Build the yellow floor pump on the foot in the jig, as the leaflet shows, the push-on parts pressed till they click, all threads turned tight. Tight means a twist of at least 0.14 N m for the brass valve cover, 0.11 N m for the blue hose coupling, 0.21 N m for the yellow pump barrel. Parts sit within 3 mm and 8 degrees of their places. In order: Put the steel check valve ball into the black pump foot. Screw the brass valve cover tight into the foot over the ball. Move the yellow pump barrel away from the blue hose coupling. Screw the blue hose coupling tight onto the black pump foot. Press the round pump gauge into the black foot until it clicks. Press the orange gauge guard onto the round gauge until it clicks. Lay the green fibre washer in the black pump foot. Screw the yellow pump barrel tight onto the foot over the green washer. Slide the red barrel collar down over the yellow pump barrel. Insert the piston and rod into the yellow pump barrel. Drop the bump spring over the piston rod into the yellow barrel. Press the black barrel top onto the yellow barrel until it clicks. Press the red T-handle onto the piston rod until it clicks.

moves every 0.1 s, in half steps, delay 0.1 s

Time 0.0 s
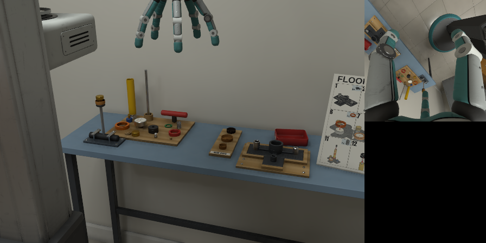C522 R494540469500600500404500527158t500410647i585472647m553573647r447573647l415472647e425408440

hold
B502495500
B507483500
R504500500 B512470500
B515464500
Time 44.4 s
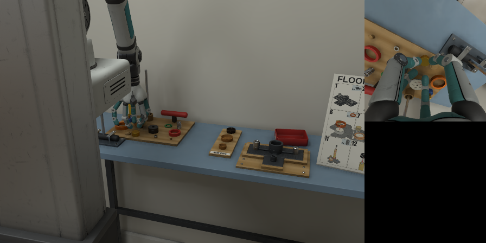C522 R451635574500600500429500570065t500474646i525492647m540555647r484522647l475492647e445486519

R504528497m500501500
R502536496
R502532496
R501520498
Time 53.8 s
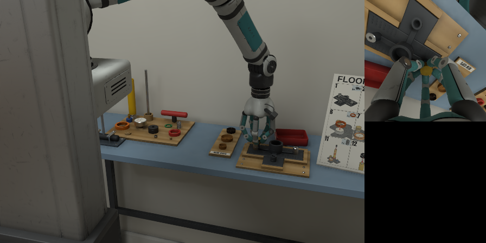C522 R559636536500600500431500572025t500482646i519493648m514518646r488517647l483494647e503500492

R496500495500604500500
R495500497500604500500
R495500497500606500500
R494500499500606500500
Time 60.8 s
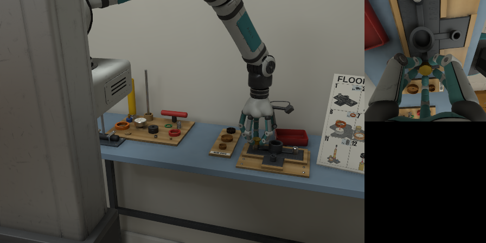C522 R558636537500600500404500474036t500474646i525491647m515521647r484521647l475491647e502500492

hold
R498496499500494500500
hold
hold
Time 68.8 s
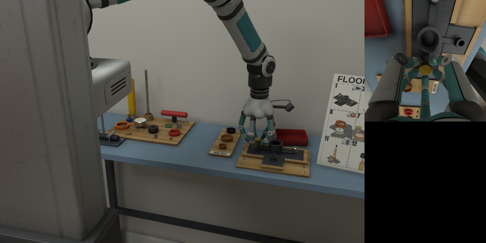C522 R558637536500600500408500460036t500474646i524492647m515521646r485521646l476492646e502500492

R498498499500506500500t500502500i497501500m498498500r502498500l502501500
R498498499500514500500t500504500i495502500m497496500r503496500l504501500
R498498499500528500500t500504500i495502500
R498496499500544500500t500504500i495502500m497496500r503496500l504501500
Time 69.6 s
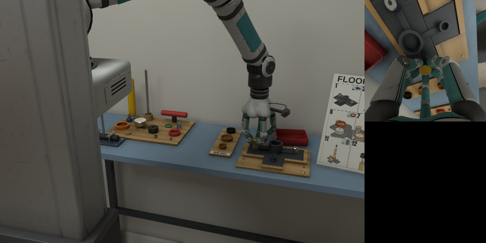C522 R558637537500600500402500522027t500478647i521493647m513517647r488518647l479494647e502500492

R499498497500604500500t500509495i485506492m491489493r508488493l513504493
R498498499500604500500
R498496499500606500500m493489494r507488493
R498496499500606500500
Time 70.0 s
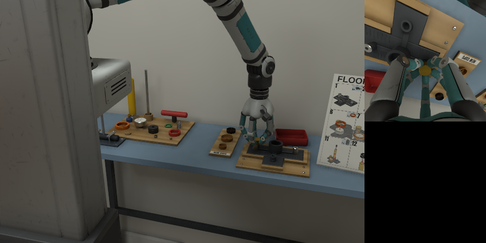C522 R558637537500600500445500584025t500479646i519494647m511516646r489517646l480494646e502501492

R498498499500604500500l513503494
R499496497500604500500
R499496497500604500500
R498498499500604500500
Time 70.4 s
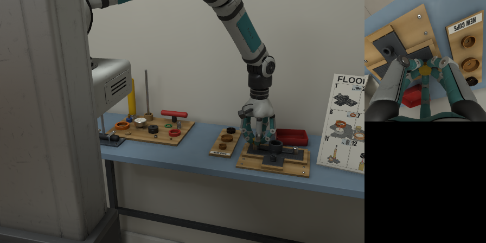C522 R558637536500600500520500598025t500479646i519494647m512516646r489517646l480494646e502501492

R498498499500604500500
R498496499500606500500
R498496499500606500500
R498498499501604498500
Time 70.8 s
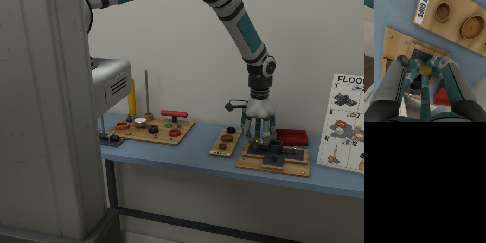C522 R558637536500600499583501556025t500479646i519494647m511516646r488517646l480494646e502501492

R498498499501604498500
R498496499500604500500
R498496499500604500500
R498498499500606500500
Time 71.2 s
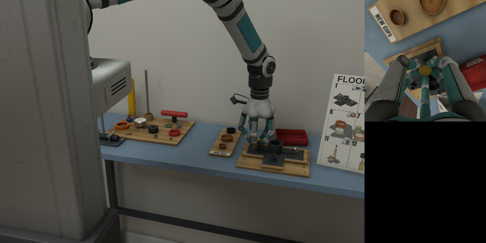C522 R558637536500600499598500482025t500479646i519494647m511516646r488517646l480494646e502501492

R496496498501606498500
R496496498501604498500
R498498499500604500500
R498498499500604500500
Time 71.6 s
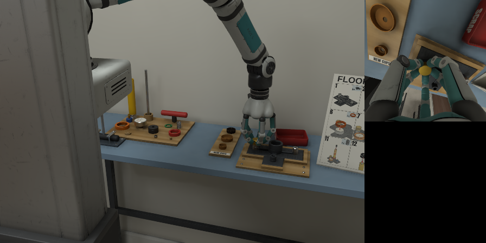C522 R558637536500600500557500418025t500479646i519494647m512516646r489517646l481494646e502501492

R498496499501604498500
R498496499501604498500
R498498499500606500500
R498498499500594500500
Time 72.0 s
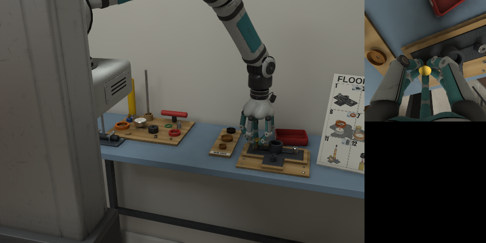C522 R558637536500600500484500401025t500479646i519494647m512516646r489517646l481494646e502501492

R498496499500572500500
R498496499500546500500
R498496499501520498500i487505493r506488493l513502493
hold
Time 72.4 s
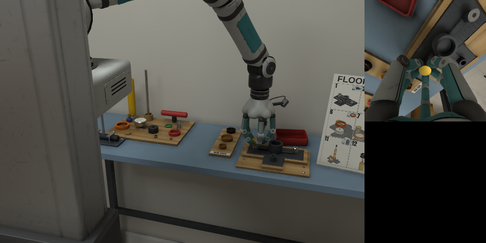C522 R558637536500600500441500419025t500479646i519494647m512516646r489517646l480494646e503501492

R498496499500500500500
hold
hold
R498496499500494500500t500505498i493503497m497494497r503494497l507502497
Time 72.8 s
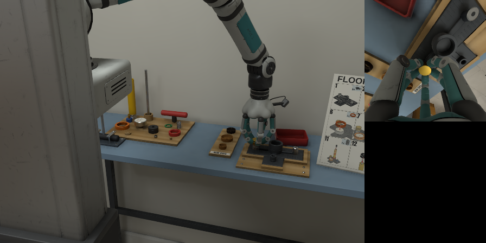C522 R558637536500600500441500420025t500479646i519494647m511516646r488516646l481493646e503501492

R498496499500486500500t500501500i499500500m500499500r500499500l501500500
R498496499500472500500t500499500i501500500m501500500r500501500l499500500
R498498499500456500500m501500500
R498498499500430500500t500499499i500499499m501500499r500501499l500500499
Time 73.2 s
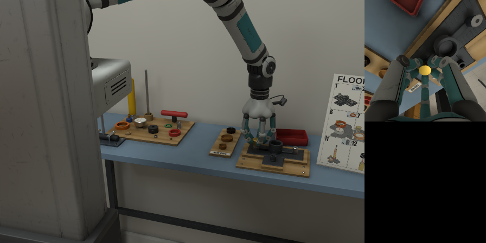C522 R558637536500600500454500411028t500478646i521494647m512518647r487517647l479493647e503501492

R498498499500408500500i501499499m501501499l499500499
R498498499500398500500t500497500i502499500m501502500r499502500l497499500
R498498499500396500500t500498500i502499500m501502500r499502500
R498498499502396501500i502499500m501502500l498500500
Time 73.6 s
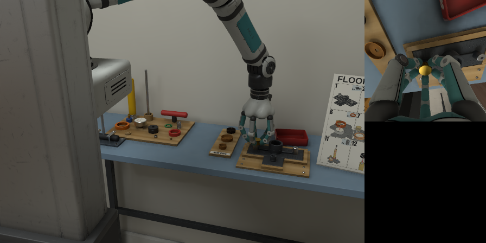C522 R558637537500600500519500402031t500476646i522493647m513519646r487519646l477492646e502501492

R498498499502396501500i502499500m502502500r499502500l499500500
R499498497500396500500t500499501
R499498497500396500500
R498498499500396500500l499500501
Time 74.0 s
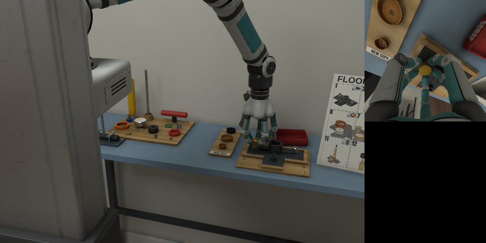C522 R558637536500600500582500443035t500475646i524492647m515521646r485521646l476492646e503501492

R498498499500396500500
R496498498500396500500
R496498498500396500500r499500500
R498496499500396500500
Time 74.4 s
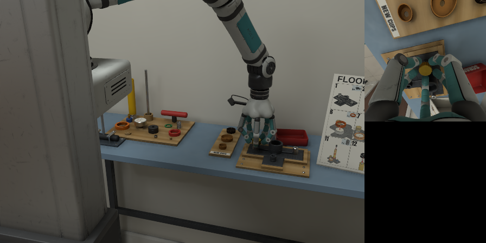C522 R558637536500600500599500517036t500474647i524492647m515521646r485521646l475492647e502501492

R500496500500396500500
R498498499500396500500
R499498497500396500500
R499498497500396500500
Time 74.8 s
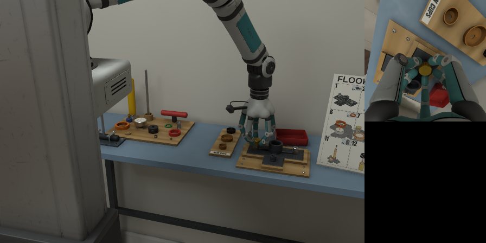C522 R558637536500600499559500581036t500474647i524492647m515521646r484521646l475492647e502501492

R498496499500396500500
R498498499500410500500
R498498499500434500500
R498498499500462500500
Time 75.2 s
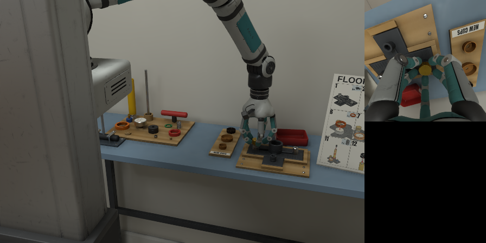C522 R558637536500600500493500600036t500474647i524492647m515521646r484521646l475492647e502501492

R498498499500484500500
hold
hold
Ri499500500r500501500l501500500
R498496499500506500500t500504500i496502500m498497500r502498500l504501500
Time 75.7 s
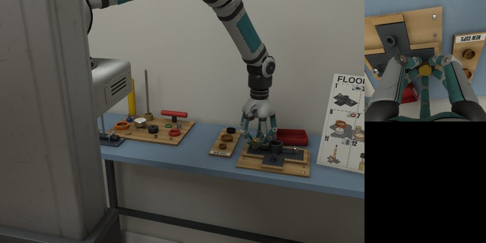C522 R558637537500600499481501598036t500474647i524492647m515521646r484521646l475492647e502501492

R498496499500514500500t500505500i495502500m497496500r503497500l505502500
R498498499500528500500t500505500i495502500l505502500
R499498497501544498500t500505500i495502500m497496500r503496500l506502500
R499498497501570498500t500500499i499500499m497496500l501500499
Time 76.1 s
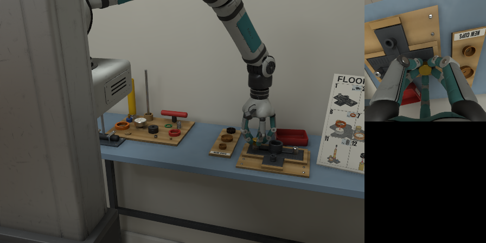C522 R558637537500600499492501600029t500478647i521493647m513518647r487519646l479493647e502501492

R498498499500592500500t500502499i497501498m499499499r500499499l503500498
R498500499500602500500t500506497i492503496m495495496r503495497l508502496
R498498499500604500500t500510496i487505494m493491494r506491495l514504494
R498498499500604500500t500511495i485506492m491489493r508489493l516504492
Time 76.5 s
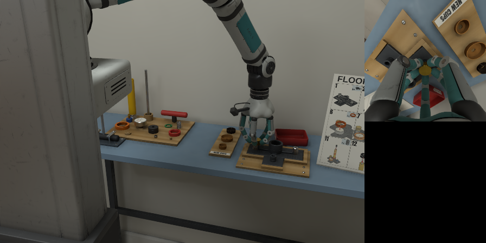C522 R558637536500600499552501586027t500479647i520493647m513517647r488518646l480494647e502501492

R498498499500604500500m491489493
R499498497501604498500r507489493
R499498497501604498500
R499496497500604500500
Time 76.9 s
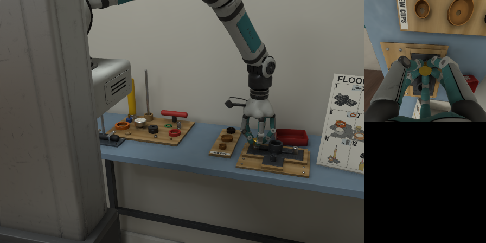C522 R558637537500600499597500525025t500480646i519494647m513516646r488517646l481495647e502501492

R499498497502604501500
R498498499500604500500
R498496499500604500500
R498498499501604498500t500508496i488505494m491492494r504490495l514501494
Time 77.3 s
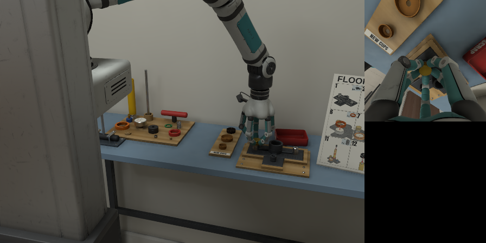C522 R558637536499600500587500451025t500480646i519493647m513516646r489518646l480495647e503501492

R498498499501606498500t500509496i487507493m488491493r504487494l515500493
R498496499500606500500i487510493m486492493r502486494l516498493
R499496497500606500500t500510495l516497493
R497498496500606500500i490514493m485493492r501485493l516496492
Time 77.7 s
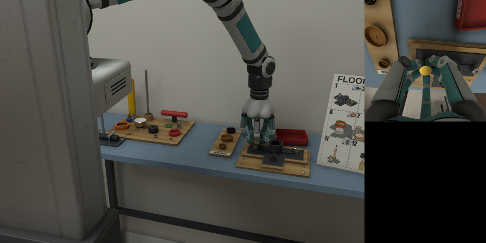C522 R558637537500600500528500404025t500481646i517490646m515514646r491519646l481497647e502501492

R497498496500606500500i492517493m483496492l517494492
R497498496500592500500t500508496i494517494m480497493r500483493
R497498496500568500500r499482493l517499492
R494498499500542500500l515504493
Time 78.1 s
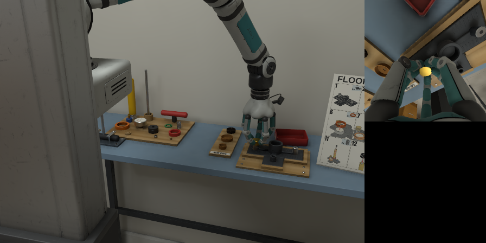C522 R559637536500600500457500410025t500482646i516493646m515512645r491521646l481491647e503501492

Ri493505496m484498494l513510493
Rt501508496i492503495l514511491
R494500499500502500500i491502495l513511492
hold
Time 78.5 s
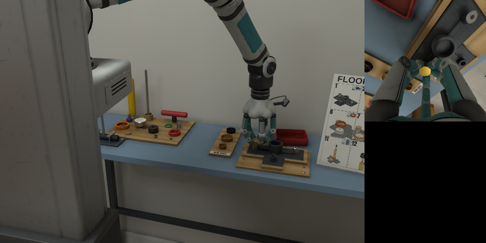C522 R559637536500600500441501419025t500482646i518498646m514514646r489520646l482490647e503501492

R498498499500500500500t501507496i491502496l512512492
hold
Rt501507496i491501496m485495493r501482492l512513492
hold
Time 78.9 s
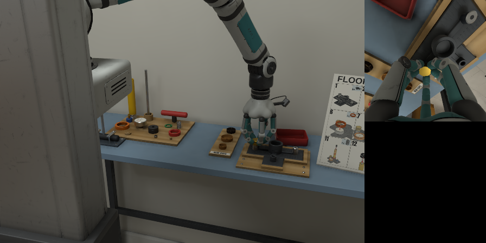C522 R559637536500600500441500419025t500482646i517497646m513515646r489520646l481491647e503501492

Rt501507497i492500496l512514492
R498498499
Rt501507497i492500496l512516491
hold
Rt501506497i492499497m486494493r502481492
Rt501504498i495499498m492495496r504489495l509507495
R493498501500502500500t500501499i499500499m498499499r500497499l502502499
R493496501t500499500i501500500m500501500r499500500l499500500
R493484501r499500500
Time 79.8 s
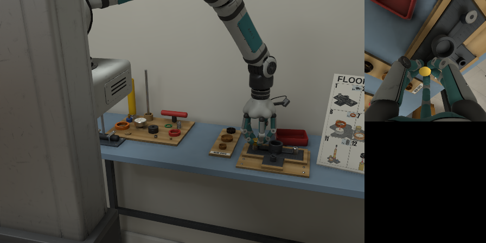C522 R559637536500600500441500420027t500481646i518497646m514515646r489521646l481490647e503501492

R489466503500498500500t500499500i500500499m499501500r499501500
R477440513500494500500i500500499m499501500r499501500l499500500
R461422523500486500500t500495500i504498500m502503500r497503500l496500500
R440414538500474500500t500493500i507496501m503506500r495504500l494500500
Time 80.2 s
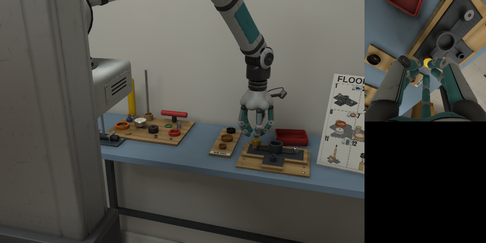C522 R555628539500600501443501418029t500480646i519496645m514517646r487522647l479491647e501495492

R422414550500464500500t500494500r496502500
R414416557498456499500i504497500r498500500
R411420560499450502500i502498500
R408426560499446502500t500499500r500498500
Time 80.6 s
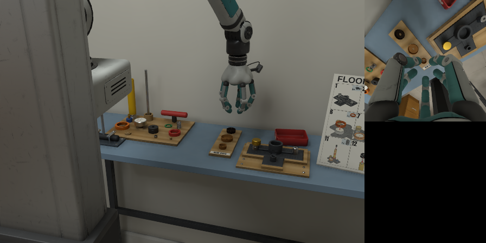C522 R539610550501600500469500405040t500473646i525492646m517522646r483524646l474491647e489479495

R407430562500442500500
R406432564500438500500
R403438565499436502500l500501499
R402444567499434502500
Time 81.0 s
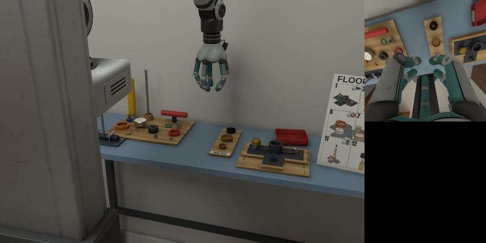C522 R519595564501600500513500401040t500472646i526492646m517522646r483522646l474491647e476469497

R401450568501432503500
R397458568501432503500
R396466570500434500500
R395474572500436500500
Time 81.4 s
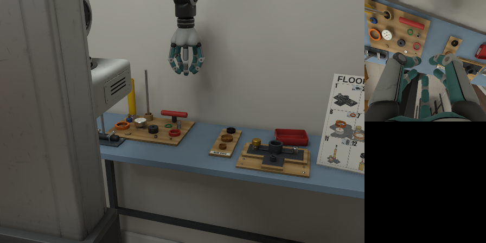C522 R497586580500600500560500420040t500472646i526492646m517522646r483522646l474492646e464466501

R393482571502436501500
R393490571501438503500
R393498571499442502500
R394508574500446500500
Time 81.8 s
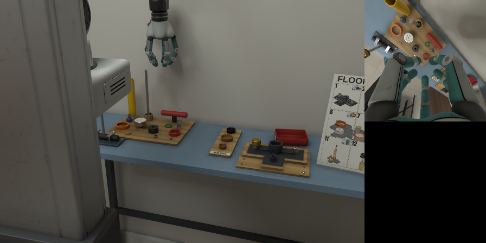C522 R474583596500600500590500456040t500472646i526492646m517522646r483522646l474492646e454469508

R395518572502450501500
R397530568502456501500
R407540562502464501500
R427554550502476501500
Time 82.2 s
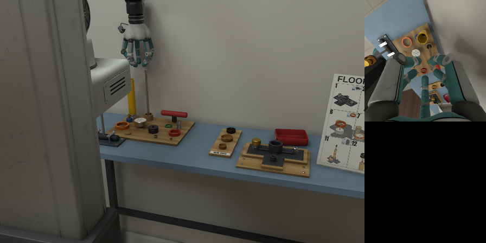C522 R452588612501600499599499490040t500472646i526492646m517522646r483522646l474492646e444482518

R451558533502486501500
R477548515
R494530503
R501512498
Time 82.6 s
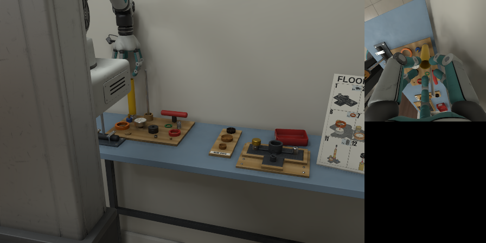C522 R442599619501600499600499499040t500472646i526492646m517522646r483522646l474492646e438497524

R502502496
hold
hold
hold
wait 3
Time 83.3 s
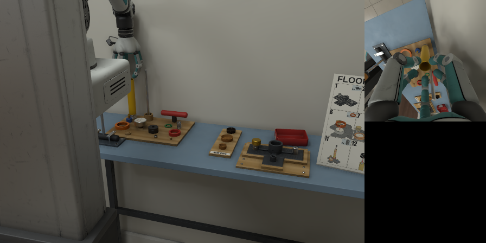C522 R442600619500600500600500499040t500472646i526492646m517522646r483522646l474492646e439498524

hold
hold
hold
R503498495
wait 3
R504506497
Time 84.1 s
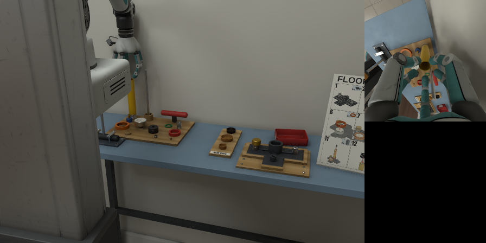C522 R443600618500600500600500499040t500472646i526492646m517522646r483522646l474492646e439497524

R505518496
R505534494
R504544493
R503550495
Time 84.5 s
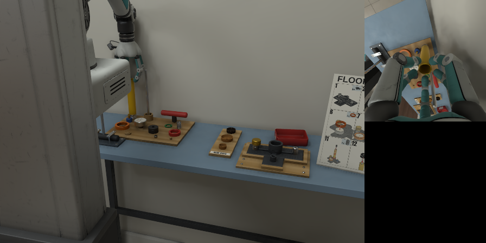C522 R443606618500600500600500499040t500472646i526492646m517522646r483522646l474492646e439500525

R501548498
R502538496
R502524496
R501508498
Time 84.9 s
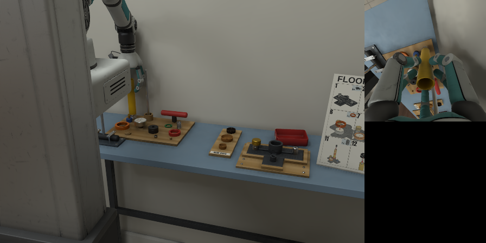C522 R443616618500600500600500499040t500472646i526492646m517522646r483522646l474492646e439507526

hold
hold
hold
R502498496499498502500t500503500i498501500m498498500r502498500l503501500
Rt500504500i496501500m497497500r503496500l504501500
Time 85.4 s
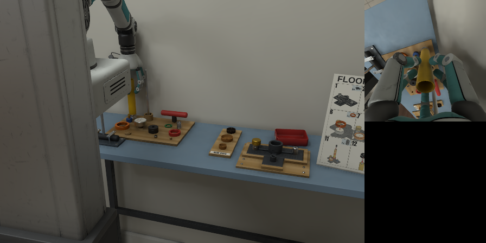C522 R443616618500600500600500499040t500472646i526492646m517522646r483522646l474492646e439508526

R502498496500498500500t500504500m497496500
Rt500504500i496501500m497496500r503496500l504501500
R501498498500498500500t500504500i496501500m497496500r503496500l504501500
R501496498t500504500i496502500m497496500r503496500l504501500
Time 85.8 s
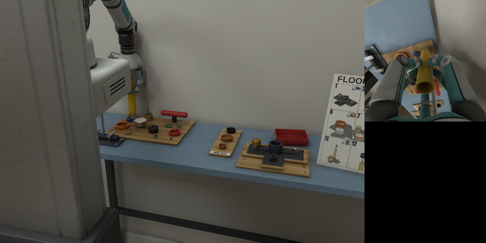C522 R443616618500600500600500500030t500477646i522493647m513518647r487518647l478493646e439508526

R502486496500498500500t500501499i499501499m499498499r501499499l501500499
R502472496t500506497i492503495m495492495r505493495l508503496
R502446496t500511494i485505491m490486491r510487491l515505491
R501424494t500514493i481506489m488484489r512484489l519506489
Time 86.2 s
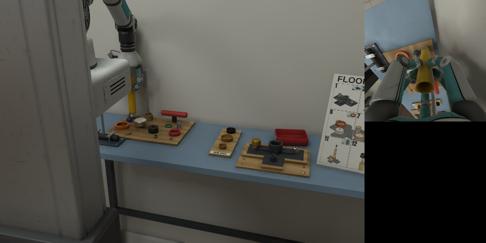C522 R443613618500600499600500502027t500478646i521493646m512517646r488517646l479493646e439506526

R505418478i482506490
R509428457
R514444430
R517458410500502500500
